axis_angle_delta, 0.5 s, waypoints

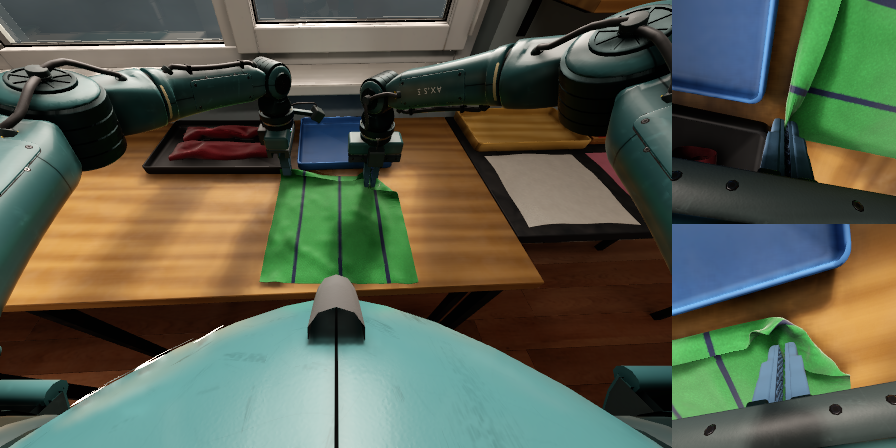R 567 -82 18, 0 0 -100, 0 -100 0, 5. L 598 123 29, 0 0 -100, -100 -1 0, 2. Base. Head 0 52. Camera 104 0 432, 62 0 -78, 0 -100 0

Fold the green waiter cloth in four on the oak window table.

right position: 0.0 -0.4 1.7; rotation: -0.10 0.03 0.99 4.4; gripper: 0.0
left position: -0.1 0.0 0.5; rotation: -0.08 -0.67 0.74 0.4; gripper: 0.1
base: 0.0 0.0 0.0
